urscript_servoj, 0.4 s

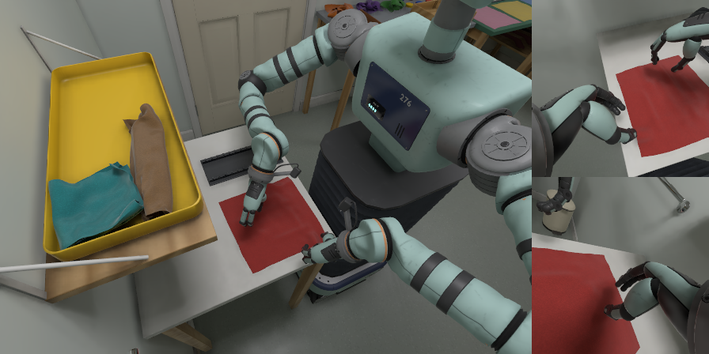R joints 58 34 -61 112 58 -84 72, 452 13 63, 0 2 -100, 80 60 2, 36, tips 13 16 104, 18 64 105, 4 66 105. L joints 65 81 -81 141 61 -56 130, 347 153 87, -25 -55 -79, -91 -15 39, 36, tips 12 -15 104, 17 -63 105, 3 -64 105. Torso joints 227. Base. Camera 583 335 709, -26 -53 -80, -91 41 3
servoj([1.0196, 0.5849, -1.0683, 1.9484, 1.0094, -1.4653, 1.2531]) # right
rq_move(140) # right
set_thumb([0.013, 0.016, 0.104]) # right
set_index([0.018, 0.064, 0.105]) # right
set_middle([0.004, 0.066, 0.105]) # right
servoj([1.1303, 1.4134, -1.4187, 2.4673, 1.0711, -0.9776, 2.2633]) # left
rq_move(140) # left
set_thumb([0.012, -0.015, 0.104]) # left
set_index([0.017, -0.063, 0.105]) # left
set_middle([0.003, -0.064, 0.105]) # left
set_torso([0.227])
set_base([0.000, 0.000, 0.0000])

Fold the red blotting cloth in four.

servoj([0.9541, 0.6244, -1.0522, 2.0578, 0.9749, -1.6380, 1.5025]) # right
rq_move(139) # right
set_thumb([0.013, 0.015, 0.104]) # right
set_index([0.018, 0.065, 0.105]) # right
set_middle([0.004, 0.065, 0.105]) # right
servoj([1.1931, 1.2729, -1.4448, 2.4621, 1.0372, -1.2677, 2.3489]) # left
rq_move(138) # left
set_base([0.000, 0.000, -0.0001])
